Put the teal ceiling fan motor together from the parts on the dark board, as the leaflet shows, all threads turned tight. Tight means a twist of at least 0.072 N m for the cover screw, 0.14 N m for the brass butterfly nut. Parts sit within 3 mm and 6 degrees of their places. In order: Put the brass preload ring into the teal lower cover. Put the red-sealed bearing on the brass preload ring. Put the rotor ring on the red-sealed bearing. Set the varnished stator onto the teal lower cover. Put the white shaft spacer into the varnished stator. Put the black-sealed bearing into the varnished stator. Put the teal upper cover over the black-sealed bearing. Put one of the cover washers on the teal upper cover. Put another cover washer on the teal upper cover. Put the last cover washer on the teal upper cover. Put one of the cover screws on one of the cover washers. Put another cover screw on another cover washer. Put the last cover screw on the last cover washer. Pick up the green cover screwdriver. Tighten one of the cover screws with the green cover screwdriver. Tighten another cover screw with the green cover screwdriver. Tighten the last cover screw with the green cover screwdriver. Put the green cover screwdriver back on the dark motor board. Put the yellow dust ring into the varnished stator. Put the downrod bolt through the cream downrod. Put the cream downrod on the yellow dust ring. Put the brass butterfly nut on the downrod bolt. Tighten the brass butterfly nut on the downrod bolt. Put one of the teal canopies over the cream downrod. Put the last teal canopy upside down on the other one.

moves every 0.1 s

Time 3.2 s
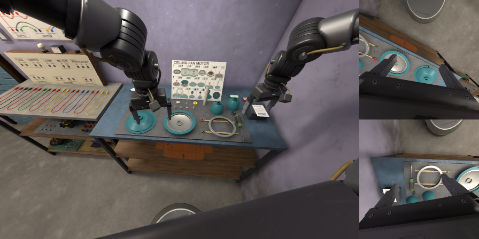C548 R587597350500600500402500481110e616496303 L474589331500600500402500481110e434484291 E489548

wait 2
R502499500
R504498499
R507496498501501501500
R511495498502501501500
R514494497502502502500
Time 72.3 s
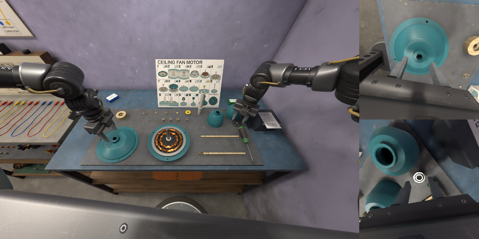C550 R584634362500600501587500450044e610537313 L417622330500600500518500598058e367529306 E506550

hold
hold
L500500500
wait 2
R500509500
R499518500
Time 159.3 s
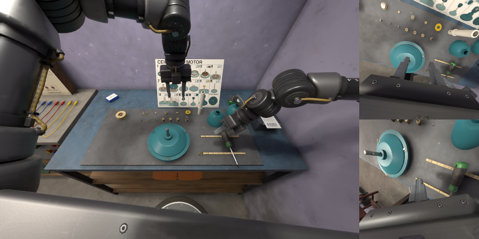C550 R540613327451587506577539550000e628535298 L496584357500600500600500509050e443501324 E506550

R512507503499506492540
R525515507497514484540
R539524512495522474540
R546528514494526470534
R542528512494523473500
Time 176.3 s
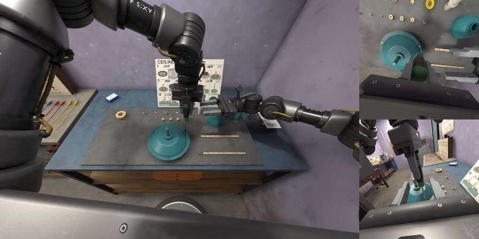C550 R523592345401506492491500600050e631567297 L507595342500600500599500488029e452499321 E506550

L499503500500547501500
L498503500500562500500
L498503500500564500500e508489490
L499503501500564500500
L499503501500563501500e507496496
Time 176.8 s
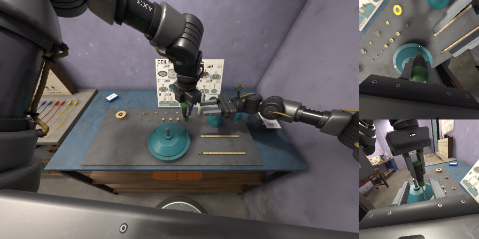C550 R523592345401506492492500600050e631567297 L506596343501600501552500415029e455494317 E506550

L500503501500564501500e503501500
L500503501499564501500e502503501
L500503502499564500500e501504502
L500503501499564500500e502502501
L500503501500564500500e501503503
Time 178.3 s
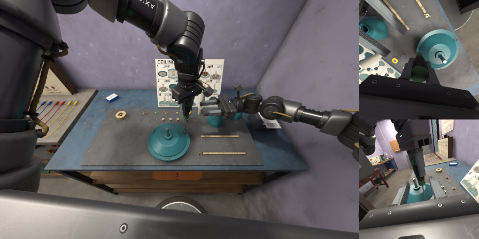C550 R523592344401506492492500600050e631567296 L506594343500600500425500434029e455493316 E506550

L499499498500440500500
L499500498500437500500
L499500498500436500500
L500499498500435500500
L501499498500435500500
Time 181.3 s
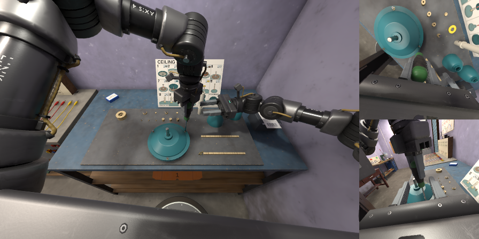C550 R523592345401506491491500600050e631567297 L508596342500600501580500560029e452503324 E506550

L499502499500566500500
L499502499499566500500e505487491
L498502500499566500500
L498502500500566500500
L498502500500566500500
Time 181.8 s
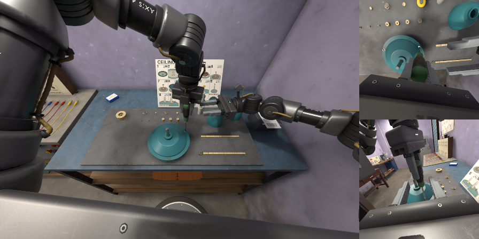C550 R523592345401506492492500600050e631567297 L507596342500600500591500458029e454498320 E506550

L498502500500566500500e507488489
L499502501500566500500
L499502501500566500500e504495495
L500502501500566500500e499502502
L500502502500566500500e498503503
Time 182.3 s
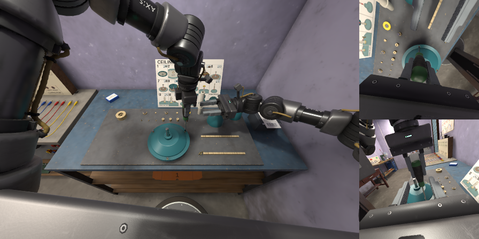C550 R523592345401506492492500600050e631567297 L506596343499600501506501400029e456494317 E506550

L500502502499567500500e499502502
L500502502499566499500e500501500
L500502501500567499500e499502502
L501502501500563500500e500501501
L501501500500542500500
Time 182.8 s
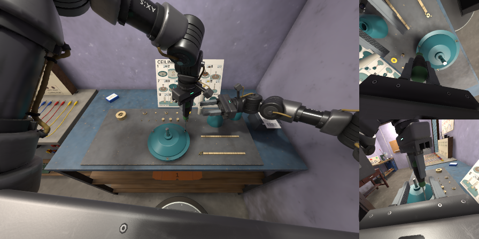C550 R523592345401506492492500600050e631567296 L507596344500600500416500445029e456494317 E506550

hold
L500501500
hold
hold
L500498500500499500500
L500494500500494500500
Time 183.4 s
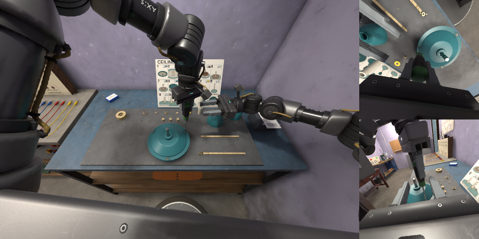C550 R523592344401506492492500600050e631567296 L507596343500600500413500451029e456494317 E506550

L499494499500474500500
L499496499500452500500
L498499498500439500500
L499500499500436500500
L500500498500436500500
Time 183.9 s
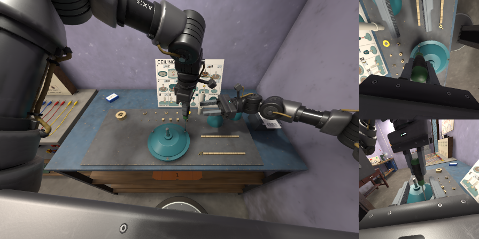C550 R523592344401506492492500600050e631567296 L506594343500600500478500402029e453497320 E506550

L500500498500436500500e493510508
L501500497500435500500
L501499498500435500500
L501500499500436500500
L501500499500436500500
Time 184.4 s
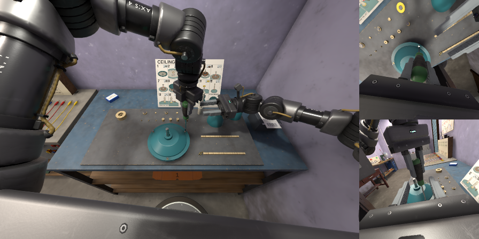C550 R523592344401506492492500600050e631567296 L506594342500600500575500434029e450503324 E506550

L501500499500436500500
L502499499500436500500e499510506
L502499500500435500500e501505503
L502500500500435500500e503501500
L502500500500436500500
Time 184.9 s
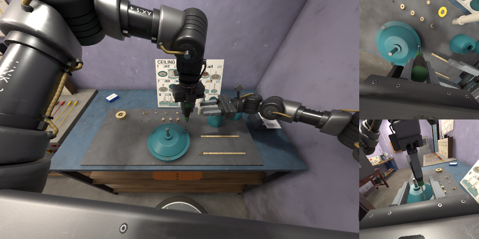C550 R523592344401506492492500600050e631567296 L507594342500600500594500535029e449507327 E506550

L501500501500436500500e503500499
L501500502500436500500
L501499502500435500500e503496498
L501500501500435500500e502500500
L500499501500435500500e502496498
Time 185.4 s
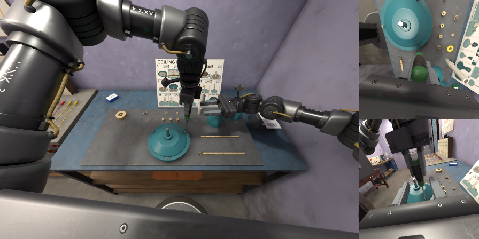C550 R523592344401506492492500600050e631567296 L508594343500600500514500599029e450507327 E506550

L499501501500435500500
L499502501500439500500
L499505501499459500500
L499506501500486500500
L500504500500520500500
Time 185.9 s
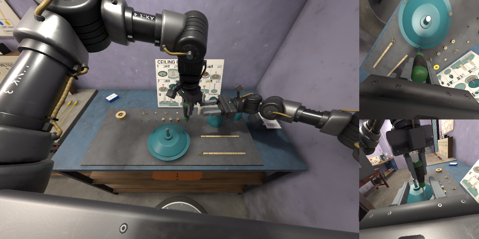C550 R523592344401506492492500600050e631567296 L508596343500600500451500587029e450511328 E506550

L501502498500547500500
L501502498500562500500
L500502498500565500500e502488493
L500502498500566500500
L499502498500567500500
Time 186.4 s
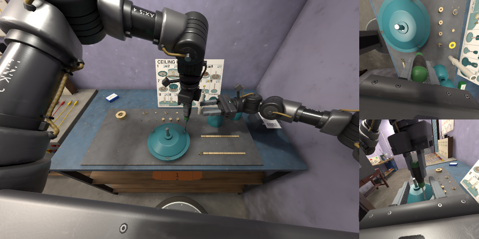C550 R523592344401506491491500600050e631567296 L508596343500600500547500589029e451507326 E506550

L499502498500567500500e503486492
L499502499500566500500
L499502499500566500500
L499502499500566500500e504487491
L498502499500566500500
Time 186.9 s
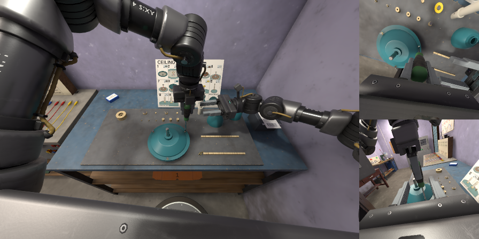C550 R523592345401506492492500600050e631567296 L507596342500600500600500500029e453501322 E506550

L498502500500567500500
L498502500500566500500
L499502501500566500500e507488489
L499502501500566500500
L499502501500567500500e504494494
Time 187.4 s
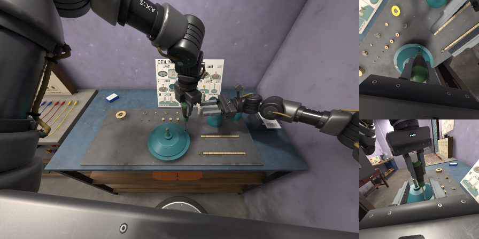C550 R523592345401506491491500600050e631567297 L506596343500600500547500412029e455495317 E506550

L499502501500567500500e500499499
L500502502500566500500e499501501
L500502502499566500500e498503503
L500502502499566500500
L501502501500566499500e499502501
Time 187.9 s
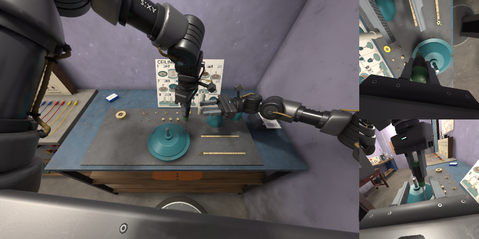C550 R523592344401506492492500600050e631567296 L506596343500600500444500417029e456494317 E506550

L501501501500562499500e499502502
L501501500500542500500
hold
hold
L500501500500501500500
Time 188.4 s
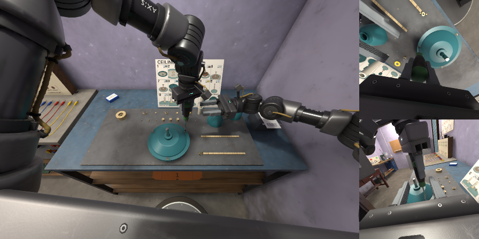C550 R523592345401506492492500600050e631567296 L507596344500600500412500452029e456494317 E506550

hold
hold
L499498500500498500500
L499494500500492500500
L499494499500473500500
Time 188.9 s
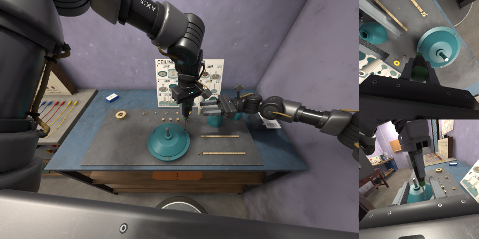C550 R523592344401506492492500600050e631567296 L506595344500600500415500447029e456494317 E506550

L499496498500452500500
L499499498500439500500
L499500499500437500500
L500500499500436500500
L500500498500435500500
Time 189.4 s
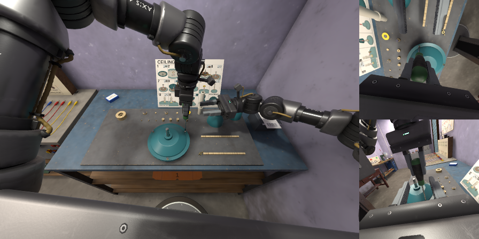C550 R523592344401506492492500600050e631567296 L506595343500600500500500400029e452499321 E506550

L500500497500436500500
L500500498501436500500e496510507
L501499499500436500500
L502500499500436500500
L502500499500436500500
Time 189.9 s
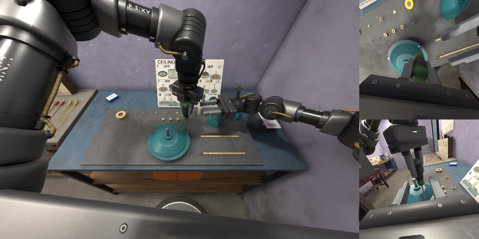C550 R523592344401506492492500600050e631567296 L507594342500600500587500452029e449505325 E506550

L502500499500436500500
L502499500500435500500e501504502
L502500500500435500500e503500499
L502499500500435500500e503498498
L502500500500435500500e502501500
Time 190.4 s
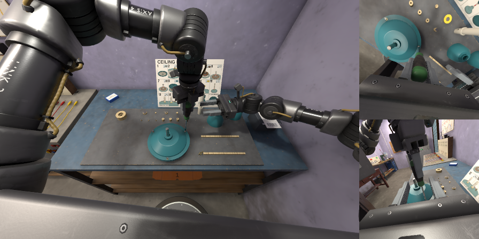C550 R523592344401506491491500600050e631567296 L508594342500600500584500554029e449507327 E506550

L501499501500436500500e502500500
L500500502500435500500e502500500
L500500502500436500500e501499499
L500500501500436500500e501499499
L500500501500436500500
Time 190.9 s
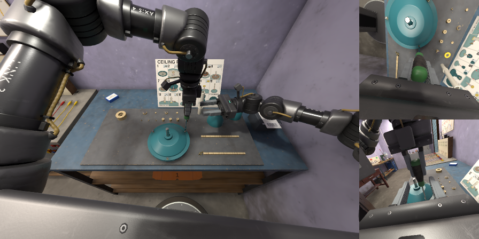C550 R523592344401506492492500600050e631567296 L508594343500600500503500600029e450507326 E506550

L499502501500439500500
L499505501500459499500
L499506501500486499500
L500504500500520500500
L501502499500546500500
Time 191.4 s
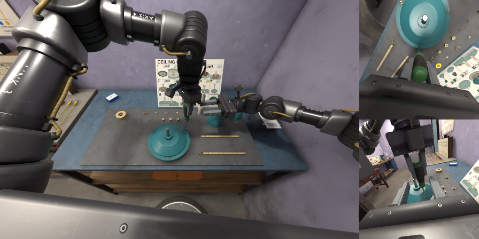C550 R523592344401506492492500600050e631567296 L508596343500600500465500593029e450511329 E506550

L501502498500561500500
L500502498500566500500
L500502498500566500500e504487493
L499502498500566500500
L499502498500566500500
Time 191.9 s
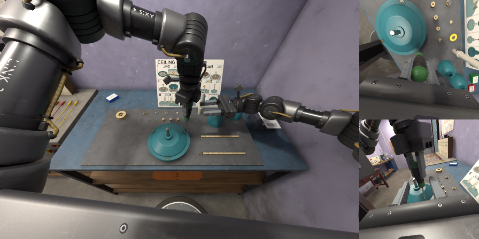C550 R523592345401506492492500600050e631567297 L508596343500600500565500576029e451506326 E506550

L499502498500567500500e504487491
L499502499500566500500
L499502499500567500500
L498502500500566500500
L498502500500566500500e506486490
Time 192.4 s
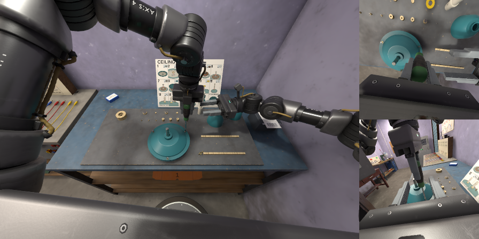C550 R523592345401506492491500600050e631567297 L507596342500600500598500478029e453500322 E506550

L498502500500566500500
L499502500501566500500
L499502501500566500500
L499502502500565500500e504495495
L499502502500566500500
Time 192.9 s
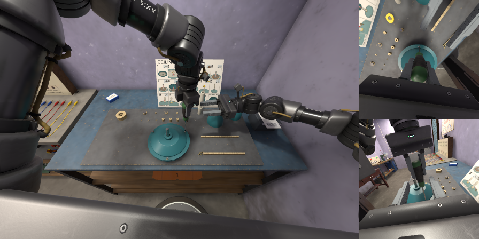C550 R523592345401506492492500600050e631567297 L506596343499600500527500404029e456495317 E506550

L500502502500565499500e500500500
L500502502500566499500e497504503
L501502502500566500500
L501501502500566500500e500501501
L501501501500561500500e498503504
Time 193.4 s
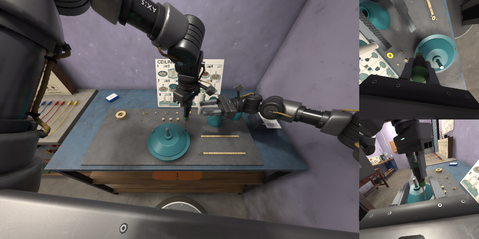C550 R523592345401506492492500600050e631567296 L506596343499600501427500431029e456494317 E506550

L501501501500542499500
hold
hold
hold
L500501500500500500500
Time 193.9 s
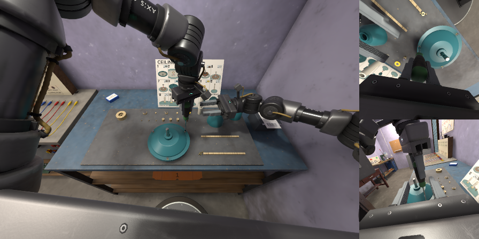C550 R523592345401506492492500600050e631567296 L507596344500600500412500453029e456495318 E506550

hold
L500501500
L500499500500499500500
L500496500500497500500
L500494499500483500500
L499495499500462500500
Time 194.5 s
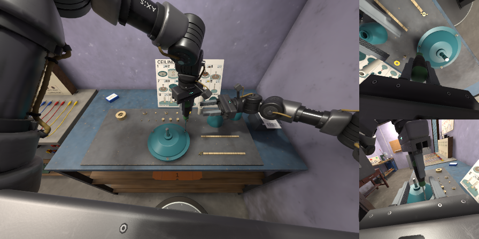C550 R523592344401506492492500600050e631567296 L507595344500600500416500446029e455495317 E506550

L498498498500445500500
L499499498500437499500
L499500498500435500500
L500500499500436500500
L501500498500436500500
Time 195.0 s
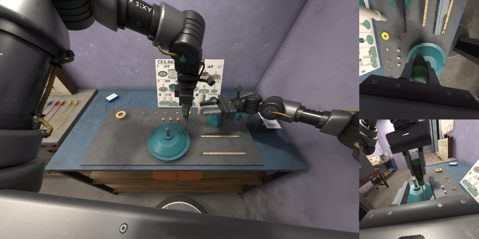C550 R523592344401506492492500600050e631567296 L506595343500600500499500400029e451500322 E506550

L501499498500436500500e496510507
L501500498500436500500
L501500498500435500500
L501500499500436500500
L501500499500436500500
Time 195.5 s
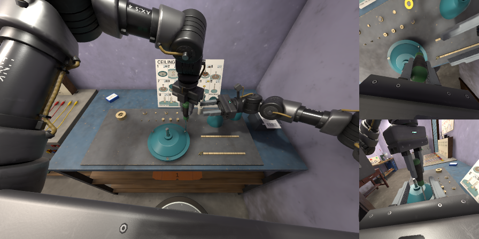C550 R523592344401506492492500600050e631567296 L507595342500600500588500452029e449506326 E506550

L502500500500436500500e501505502
L502500500500436500500e503500499
L502499500500435500500e504497498
L502499500500436500500e502500500
L501499501500436500500e502502501
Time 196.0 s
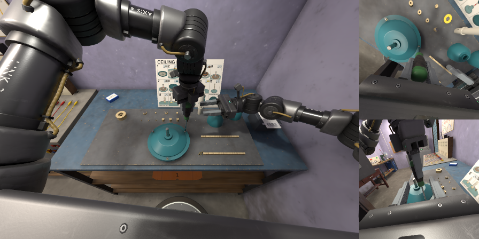C550 R523592345401506492492500600050e631567296 L508595342500600500584500554029e450507327 E506550

L501500502500435500500e502501500
L500500502500435500500e501501500
L500500501500435500500e501498499
L500500501500435500500e500501500
L500501501500436500500e500500500
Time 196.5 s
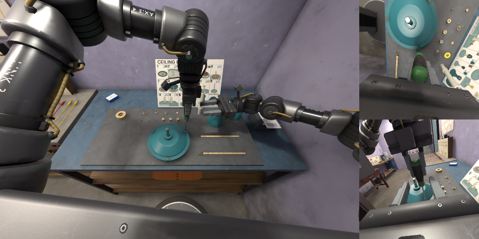C550 R523592344401506492492500600050e631567296 L508595343500600500492500600029e450508327 E506550

L499503501500449500500
L499505501500471500500
L500505500500503500500e500501500
L501503499500535500500e502493496
L501502498500556500500
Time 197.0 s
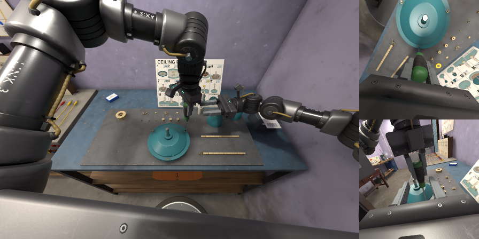C550 R523592344401506492492500600050e631567296 L508596343500600500465500594029e451508327 E506550

L500502498500564500500
L500502498500565500500
L499502499500565500500
L499502499500566500500
L499502499500566500500
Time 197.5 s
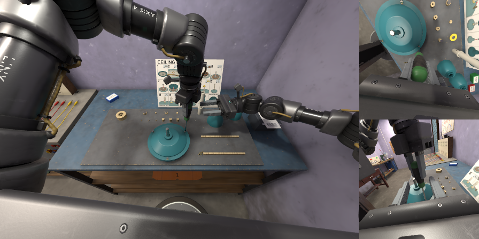C550 R523592345401506492492500600050e631567297 L508596343500600500565500576029e452503324 E506550

L499502499500566500500e505487490
L499502499500566500500
L498502499500566500500
L498502500500566500500
L498502500500565500500e506487490
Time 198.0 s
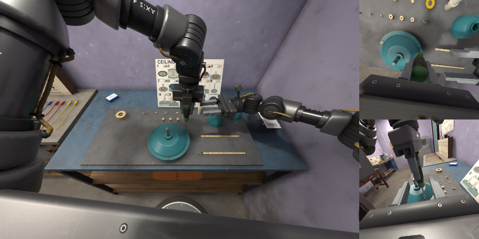C550 R523592345401506491491500600050e631567297 L507596342500600500598500478029e454497320 E506550

L498502501500565500500
L499502501500565500500e503494495
L499502501500566500500e499501500
L499502502500566500500
L499502502500566499500e498502502
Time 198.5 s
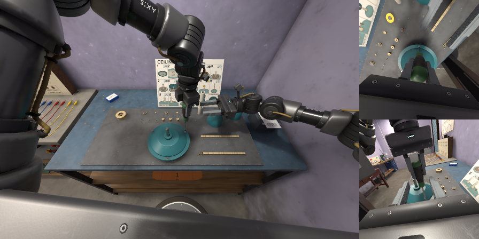C550 R523592344401506492492500600050e631567296 L506596343499600500527500404029e456494317 E506550

L500502502500566499500e499501502
L500501502500566500500e499503503
L501501502500566500500e500502501
L501501502500565500500e499504503
L501501501500553500500
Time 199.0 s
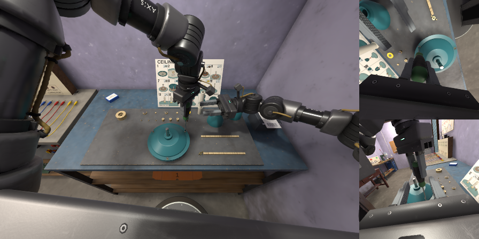C550 R523592344401506492492500600050e631567296 L506596343499600500427500431029e456495317 E506550

L500501501500530499500
L500501500
hold
L501501500500500500500
hold
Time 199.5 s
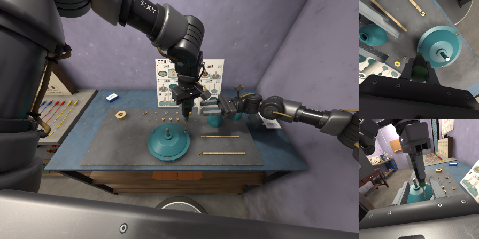C550 R523592344401506492492500600050e631567296 L507596344500600500412500453029e456495317 E506550

hold
L500498500500498500500
L500494500500492499500
L499494499500473499500
L499496498500452500500
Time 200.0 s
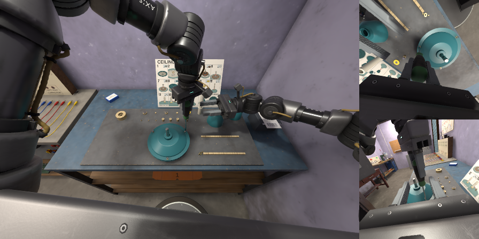C550 R523592344401506492492500600050e631567296 L507595344500600500419500441029e455494317 E506550

L498499498500440500500
L499500499500436500500
L500500499500436500500
L500500498500436500500
L501500498500436500500
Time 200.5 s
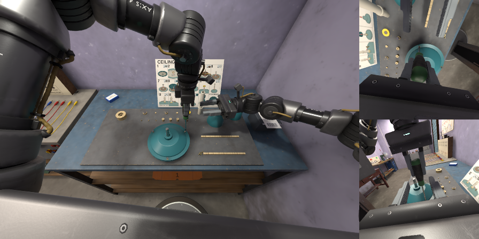C550 R523592344401506492492500600050e631567296 L506595343500600500510500401029e451500322 E506550

L501500498500435500500
L501499498500435500500e498511507
L501500499500435500500
L501500499500436500500
L502500499500436500500
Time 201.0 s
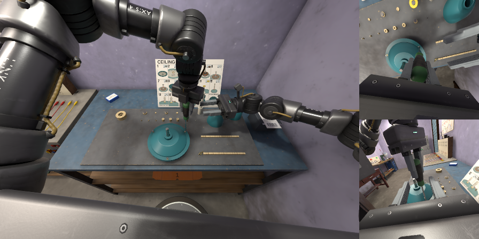C550 R523592344401506492492500600050e631567296 L507595342500600500592500462029e449507326 E506550

L502499500500436500500e501504502
L502500500500435500500e502500500
L502499500500435500500e503496497
L501500500500436500500e502500499
L501499502500436500500e502498498
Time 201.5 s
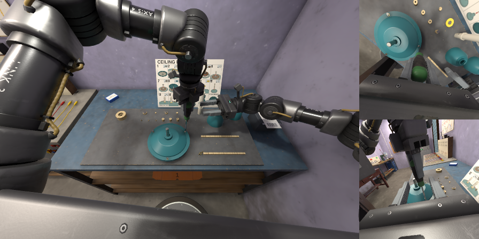C550 R523592344401506491491500600050e631567296 L508594342500600500578500563029e450507327 E506550

L500500502500436500500e501501501
L500500502500435500500e501501501
L500500501500436500500e500501501
L500500501500436500500
L500502501500440500500
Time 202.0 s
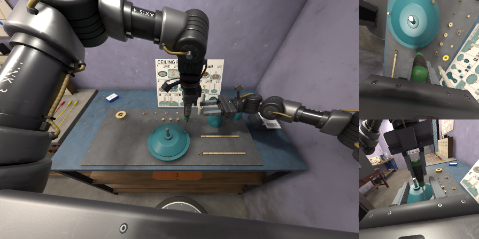C550 R523592344401506492492500600050e631567296 L508595343500600500482500598029e450509327 E506550

L499505501500459499500
L499506501500486499500
L500504499500519500500
L501502498500544500500
L501502498500558500500
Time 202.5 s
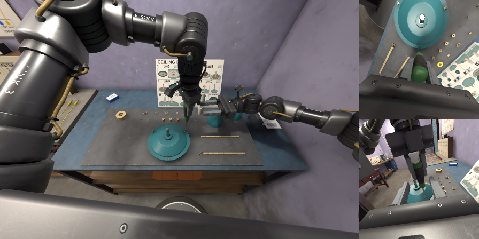C550 R523592345401506492492500600050e631567296 L508596343500600500473500596029e450511329 E506550

L500502498500561500500
L500502498500563500500e503487492
L500502498500563500500
L499502498500563500500
L499501499500563500500
